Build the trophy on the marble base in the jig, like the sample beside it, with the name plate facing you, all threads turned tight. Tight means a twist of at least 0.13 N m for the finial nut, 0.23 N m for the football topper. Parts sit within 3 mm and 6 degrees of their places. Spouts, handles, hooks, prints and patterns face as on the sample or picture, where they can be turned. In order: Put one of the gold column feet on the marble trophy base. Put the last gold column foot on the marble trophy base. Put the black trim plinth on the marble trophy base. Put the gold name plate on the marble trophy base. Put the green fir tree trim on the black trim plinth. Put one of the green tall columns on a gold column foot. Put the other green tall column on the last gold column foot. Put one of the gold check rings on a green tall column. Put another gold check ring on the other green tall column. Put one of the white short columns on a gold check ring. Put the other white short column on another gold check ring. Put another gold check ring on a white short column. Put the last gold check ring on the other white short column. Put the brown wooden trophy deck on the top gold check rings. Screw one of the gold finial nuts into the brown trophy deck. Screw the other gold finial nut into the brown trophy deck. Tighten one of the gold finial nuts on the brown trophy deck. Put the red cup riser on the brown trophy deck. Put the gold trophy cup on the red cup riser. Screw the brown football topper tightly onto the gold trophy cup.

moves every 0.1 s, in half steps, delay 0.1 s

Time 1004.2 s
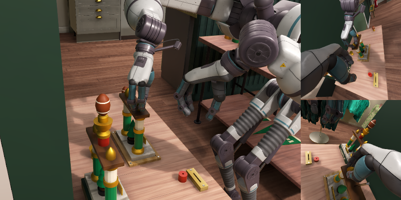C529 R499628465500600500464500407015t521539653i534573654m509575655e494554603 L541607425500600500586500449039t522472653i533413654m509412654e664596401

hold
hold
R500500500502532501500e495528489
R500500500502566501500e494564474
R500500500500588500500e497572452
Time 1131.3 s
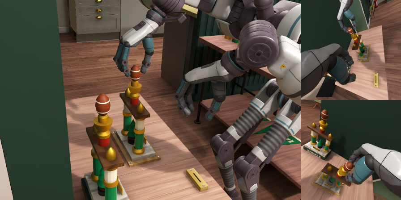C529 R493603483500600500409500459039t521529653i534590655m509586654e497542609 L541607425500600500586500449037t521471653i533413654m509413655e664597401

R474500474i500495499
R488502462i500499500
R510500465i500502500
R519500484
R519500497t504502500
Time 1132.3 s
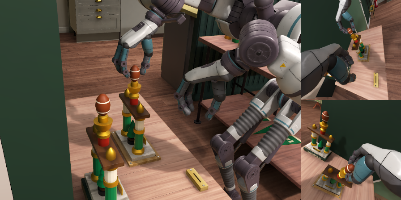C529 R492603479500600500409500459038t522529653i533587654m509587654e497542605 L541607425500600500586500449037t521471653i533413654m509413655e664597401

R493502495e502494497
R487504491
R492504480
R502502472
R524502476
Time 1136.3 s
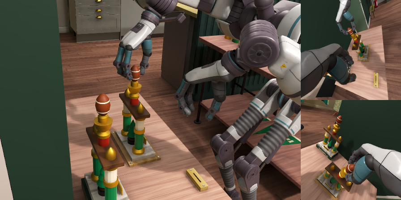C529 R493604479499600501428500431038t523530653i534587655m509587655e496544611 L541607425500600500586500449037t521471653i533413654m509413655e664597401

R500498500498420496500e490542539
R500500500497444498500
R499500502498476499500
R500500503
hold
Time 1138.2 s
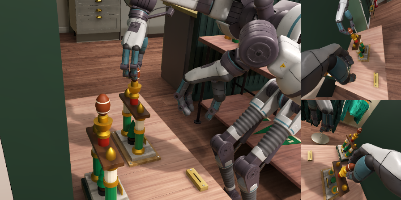C529 R493604480500600500467500406027t521537653i533586654m509582654e494551620 L541607425500600500586500449037t521471653i533413654m509413655e664597401

R502498501500556500500t504533488e492536480
R500498500499560502500t504534487i498481495m499482493
R500498500499536502500
R500498500t505535486
Rm500484493
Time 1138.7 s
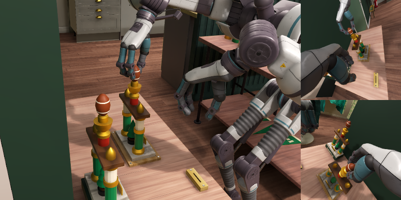C529 R493604480500600500438500421026t520537653i535585655m508581654e494555616 L541607425500600500586500449037t521471653i533413654m509413655e664597401

hold
R500498500500520500500
R500500500500554500500
R501498498502562501500
R501498498500538503500
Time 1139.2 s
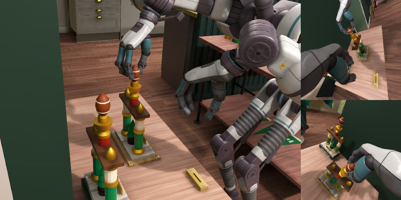C529 R493604480501600499422500437025t520537653i535585655m508581654e494553613 L541607425500600500586500449037t521471653i533413654m509413655e664597401

hold
hold
hold
R500498500500516500500
R500498500500532500500
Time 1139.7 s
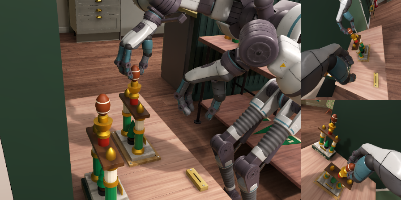C529 R493604480500600500416500446025t520537652i535585655m508581654e494551609 L541607425500600500586500449037t521471653i533413654m509413655e664597401

R500498500502546501500e507482459
R500498500502548501500t508534486
R500498500502532501500
hold
hold
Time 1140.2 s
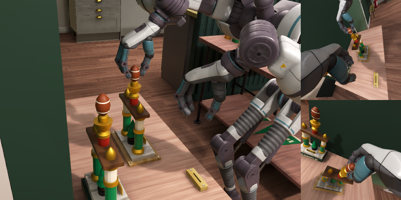C529 R494604479500600500403500475025t520537652i535584655m508581654e496549600 L541607424500600500586500449037t521471653i533413654m509413655e664597401

R499498502500502500500
Ri496481494
hold
R500498500500502500500
R500498500500516500500e507486480
R500498500500532500500
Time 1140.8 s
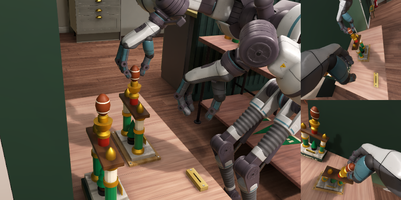C529 R494604480500600500403500476025t520537652i535584654m508581654e496549600 L541607425500600500586500449037t521471653i533413654m509413655e664597401

R501498498502544501500
R501498498502548501500t509535486
R500498500502534501500
hold
hold
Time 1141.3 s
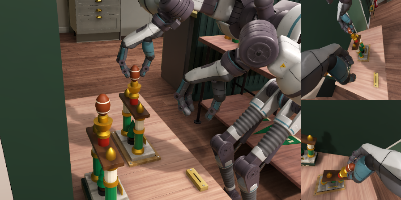C529 R494604479500600500400500507025t519537652i535584654m508581654e498547591 L541607424500600500586500449037t521471653i533413654m509413655e664597401

R500498500500526500500e518458474
R500498500500548500500e535424454
R501498498502540501500
R500498500502518501500e514476480
Rt511535486i495481494
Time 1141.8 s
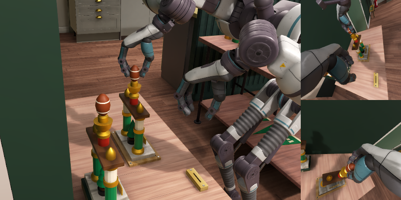C529 R494604479500600500404500529025t519537652i535584654m508581654e502538584 L541607424500600500586500449037t521471653i533413654m509413655e664597401

hold
hold
R500498500500504500500
R500498500500514500500
R501498498500524500500t513535486e514484473
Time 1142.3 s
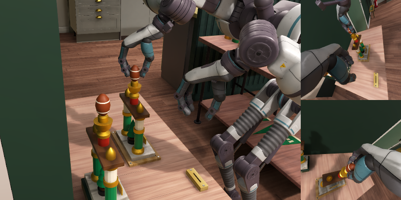C529 R494604479500600500405500531025t519537652i534584654m508581654e503537584 L541607425500600500586500449037t521471653i533413654m509413655e664597401

R501498498502520501500
hold
R502498501500504500500
hold
hold
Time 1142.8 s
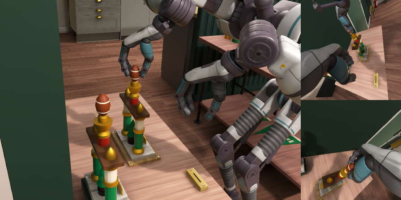C529 R494604479500600500409500541025t519537652i534585654m508581654e504535581 L541607425500600500586500449037t521471653i533413654m509413655e664597401

R501498498502504501500
R501498498502514501500e514478483
R501498498500524500500e522464479
R501498498500520500500
hold
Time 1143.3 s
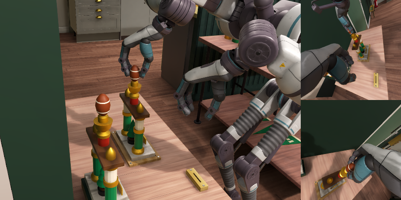C529 R494604479500600500412500547025t519537652i534585654m508581654e506532579 L541607425500600500586500449037t521471653i533413654m509413655e664597401

hold
Rt514535486i496480494
hold
hold
Rt508518495i498490497m500492497
Rt499500500i500499500m500499500
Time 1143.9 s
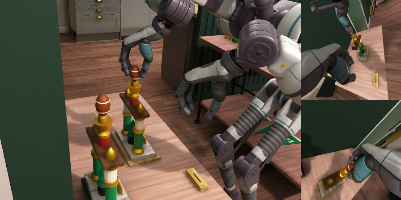C529 R494604479500600500413500550025t519537652i534585654m508581654e507531578 L541607425500600500586500449037t521471653i533413654m509413655e664597401

Rt500499500i500501500m500501500
hold
Rt501500500i499500500
R500500500t501499500i499500500m500500499
Rt501495500i500504500m500504500
Rt502489500i500508500m501509500
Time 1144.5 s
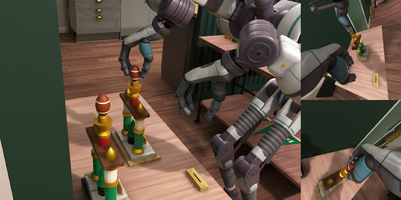C529 R494604479500600500414500551031t518535653i534587655m508584654e507531577 L541607425500600500586500449037t521471653i533413654m509413655e664597401

Rt502491500m501510500
Ri500503500m501504500
Rt501499501i500499500m501499500
Ri500497499
Ri500496499
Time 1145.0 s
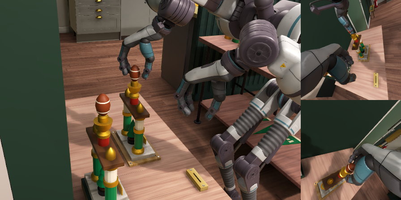C529 R494604479500600500414500551048t521525653i534594655m509592654e507531577 L541607425500600500586500449037t521471653i533413654m509413655e664597401

Ri500497500
hold
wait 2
R500486500500496500500t500499500i500501500m500501500
R500470500500490500500t500496500i500504500m500504500
R502454501500480500500e506472523
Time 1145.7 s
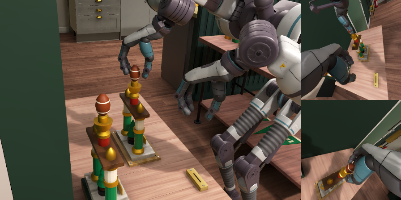C529 R494602479500600500413500549046t521525654i534591655m509591654e507531578 L541607425500600500586500449037t521471653i533413654m509413655e664597401

R500452503500470500500e503470534
R500456510499464502500e498472548
R496464519499462502500
R495484535500460500500
R491500548500460497500
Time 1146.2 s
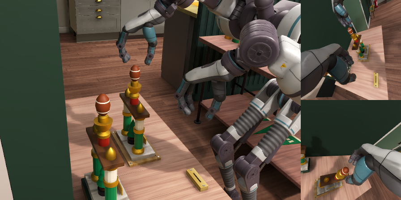C529 R494592481499600500403499523053t521522654i534594655m509594654e507524587 L541607425500600500586500449037t521471653i533413654m509413655e664597401

R490510556498460499500
R490512559498460499500e483512598
R492514560500460500500
R492514560500462500500
R492516560498462499500
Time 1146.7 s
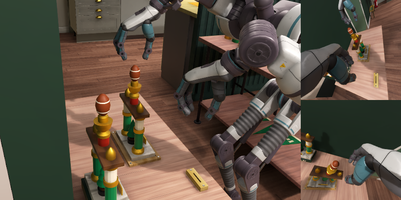C529 R492594496499600500401499487053t521522654i534594655m509594654e502527611 L541607425500600500586500449037t521471653i533413654m509413655e664597401

R490516559500460497500e494530603
R490516559501460498500e499528602
R490516559500460500500e503532600
R492516560498460499500e508538601
R490514559500460497500
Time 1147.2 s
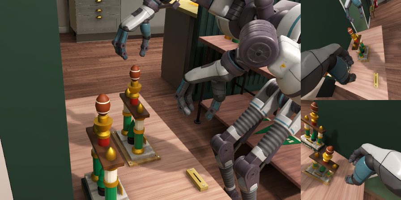C529 R490598511499600500412499453053t521522654i534594655m509594654e501534637 L541607425500600500586500449037t521471653i533413654m509413655e664597401

R490516559500462497500
R490516559500462500500
R490516559500460500500
R490514559500460500500e524536580
R492516560500460497500e528530576
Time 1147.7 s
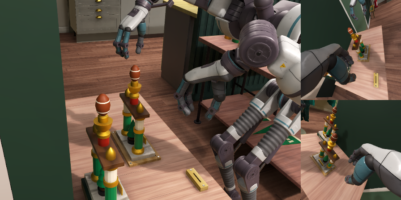C529 R487602526499600500434499425053t521522654i534594655m509594654e505545660 L541607425500600500586500449037t521471653i533413654m509413655e664597401

R492516560500460497500e528532571
R490516559500460497500
R490516559501462498500
R491514555500462500500
R492512550500466500500
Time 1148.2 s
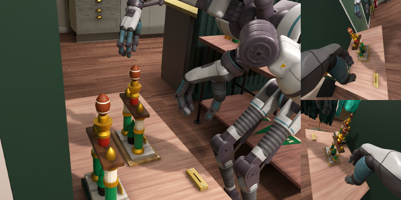C529 R485606542499600500463500407053t521522654i534594655m509594654e512554678 L541607425500600500586500449037t521471653i533413654m509413655e664597401

R492510539501472498500
R495508528501480498500
R498504513
hold
hold
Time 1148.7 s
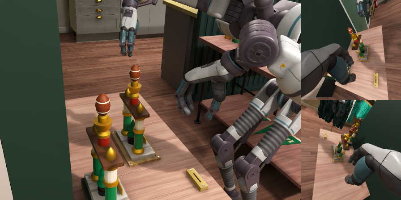C529 R484608549500600499481499402053t521522654i534594655m509594654e516560685 L541607425500600500586500449037t521471653i533413654m509413655e664597401

hold
hold
hold
hold
hold
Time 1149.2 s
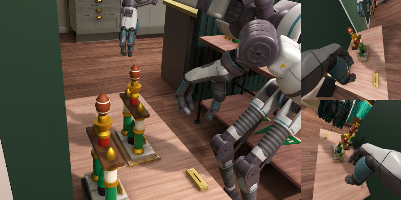C529 R484608549500600500481500402053t521522654i534594655m509594654e516560685 L541607425500600500586500449037t521471653i533413654m509413655e664597401

hold
hold
hold
hold
hold
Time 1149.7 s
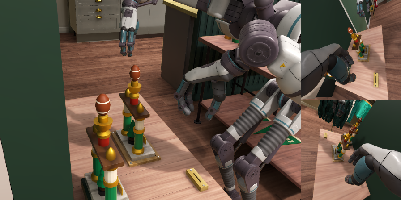C529 R484608549500600500481500402053t521522654i534594655m509594654e516560685 L541607425500600500586500449037t521471653i533413654m509413655e664597401

done
